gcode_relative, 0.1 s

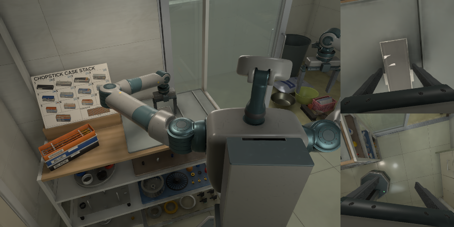R 469 -378 278, 0 0 -100, 0 -100 0, 128. L 589 373 38, 0 0 -100, 36 -93 0, 106. Base. Camera -570 186 951, 78 11 -61, 8 -99 -7

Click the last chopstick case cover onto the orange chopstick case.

T2 G91 G1 X-0.1 Y-0.1 Z-2.7
